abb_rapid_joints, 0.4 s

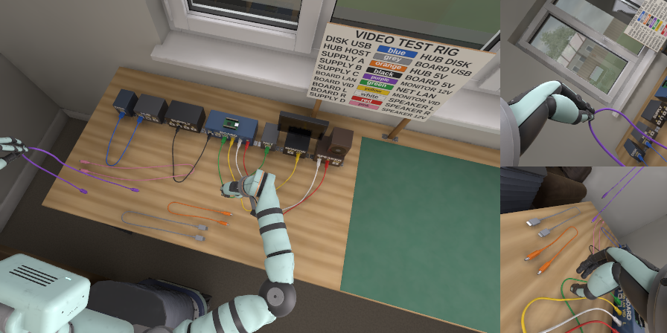R joints 100 79 -76 83 -71 82 85, 596 -258 853, 7 -1 -100, -1 100 -1, 20, tips 13 23 104, 20 56 105, 6 56 106. L joints 118 72 -22 121 112 -128 91, 482 182 1217, 65 0 -76, -73 27 -62, 0, tips 13 -34 105, 20 -38 104, 6 -40 106. Torso joints 90. Base. Camera 345 -395 1792, 36 11 -93, 26 -97 -1
T_ROB_R: MoveAbsJ [99.8,79.1,-75.9,83.4,-71.1,82.4,84.6], vmax, fine, tool0;
T_ROB_R: g_MoveTo 19.9;
T_ROB_R: Set_thumb [12.7,23.4,104.4];
T_ROB_R: Set_index [19.9,56.1,105.4];
T_ROB_R: Set_middle [5.6,55.7,105.6];
T_ROB_L: MoveAbsJ [117.8,71.6,-22.3,121.1,112.0,-127.9,90.8], vmax, fine, tool0;
T_ROB_L: g_MoveTo 0.0;
T_ROB_L: Set_thumb [12.8,-33.8,105.3];
T_ROB_L: Set_index [19.5,-38.3,104.2];
T_ROB_L: Set_middle [6.5,-39.8,105.8];
Set_torso [89.7];
Set_base [0.0,0.0,0.0];

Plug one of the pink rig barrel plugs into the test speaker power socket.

T_ROB_R: MoveAbsJ [99.9,79.4,-75.7,84.2,-71.2,82.1,85.1], vmax, fine, tool0;
T_ROB_R: g_MoveTo 20.0;
T_ROB_R: Set_thumb [12.6,22.7,104.3];
T_ROB_R: Set_index [19.8,56.3,105.3];
T_ROB_R: Set_middle [5.6,56.4,105.4];
T_ROB_L: MoveAbsJ [118.1,72.1,-22.1,121.3,112.5,-128.0,91.0], vmax, fine, tool0;
T_ROB_L: g_MoveTo 0.2;
T_ROB_L: Set_thumb [13.9,-46.5,101.1];
T_ROB_L: Set_index [18.6,-36.2,103.6];
T_ROB_L: Set_middle [4.9,-33.9,102.9];
Set_base [0.1,0.1,0.0];
